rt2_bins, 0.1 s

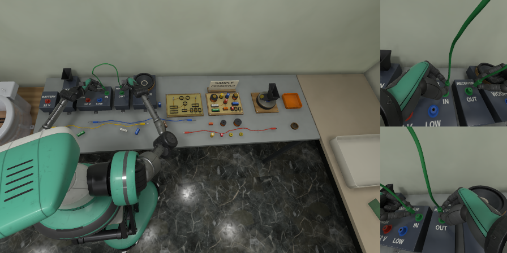R 657 -101 922, 12 72 -68, 99 -17 0, 0, tips 14 37 124, 16 57 125, 6 45 63, -10 43 56, -22 42 51. L 656 18 922, 15 -70 -70, -98 -18 -3, 0, tips 14 -36 124, 16 -58 126, 7 -45 63, -10 -43 56, -22 -42 51. Base. Camera -130 -340 2003, 41 -14 -90, -10 -99 10

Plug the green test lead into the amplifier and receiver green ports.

0 127 129 126 128 128 128 255 128 128 128 128 128 128 128 128 128 128 128 128 128 128 128 128 128 126 128 128 128 255 128 128 128 128 128 128 128 128 128 128 128 128 128 128 128 128 128 128
